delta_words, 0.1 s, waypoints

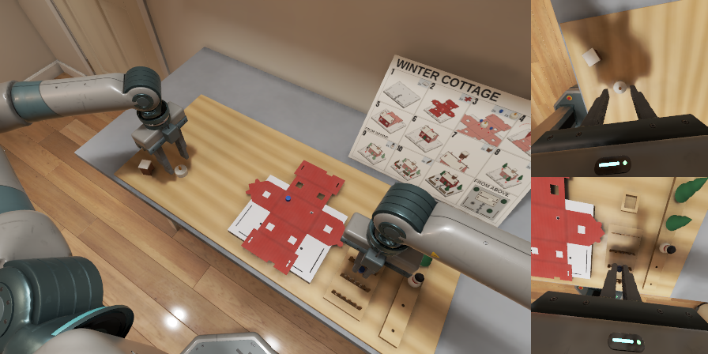R 192 668 195, 0 100 -1, 84 -1 -55, 12. L -263 690 501, 0 100 0, 56 0 83, 50. Base. Camera 759, -2 84 54, 100 2 0

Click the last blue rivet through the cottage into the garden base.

R left 60 down 13 away 108 tipaway 1 close 12 L right 0 tipaway 0 B500500500
